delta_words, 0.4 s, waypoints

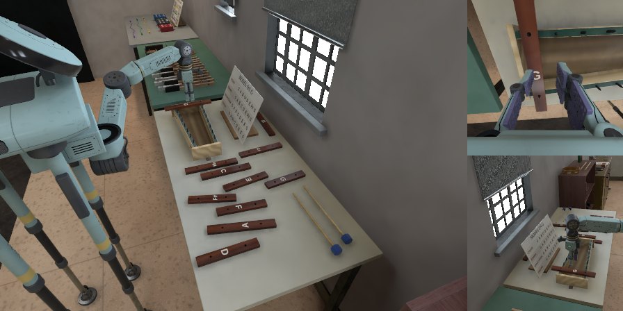R -245 676 1338, 0 100 0, 24 0 -97, 38. Base. Camera 819, -1 63 77, 100 1 0

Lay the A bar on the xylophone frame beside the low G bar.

R right 47 up 12 near 90 cw 24 open 12
